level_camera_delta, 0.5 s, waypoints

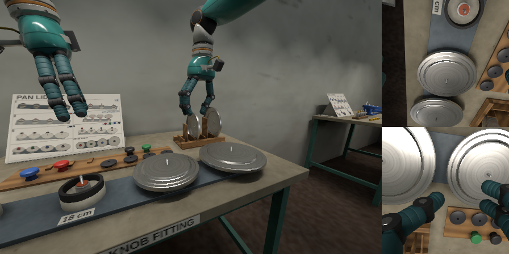R 29 48 424, -2 100 -2, -82 -3 -57, 38, tips 0 -10 146, 12 46 147, -12 46 147. L -229 27 280, 18 98 9, -52 1 85, 126, tips 0 75 145, 12 -74 147, -12 -74 147. Base. Head -24 14. Camera 261, 0 24 97, 100 0 0

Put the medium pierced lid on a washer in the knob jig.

R503499514496523506500t500500500i500500500m500500500 L500499500500500500500t500501500i500500500m500500500 E500500
